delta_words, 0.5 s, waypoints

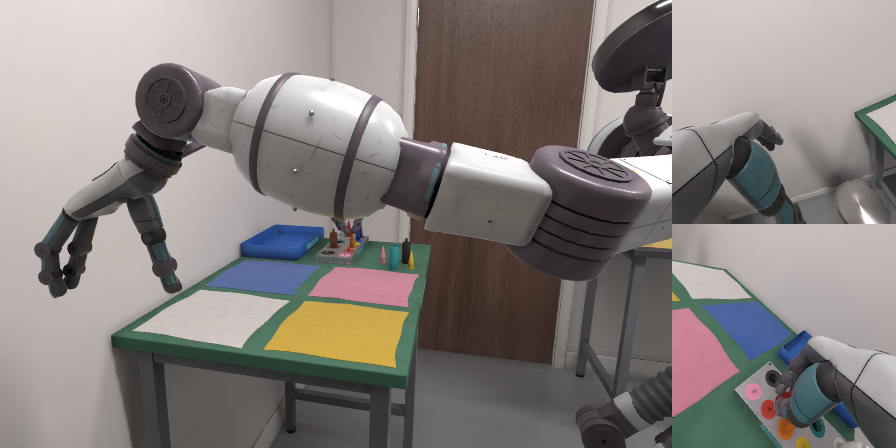R 44 315 1388, 0 100 -1, -100 0 -7, 5, tips 21 44 153, 30 69 154, 6 70 154. L -288 197 558, 0 100 0, 100 0 -5, 119, tips 21 13 152, 30 -130 154, 6 -130 154. Base. Camera 413, 0 21 98, 100 0 0

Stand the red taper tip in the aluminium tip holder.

R down 29 tipaway 0 close 5t501505499i500497499m500497499 L right 0 B500500500
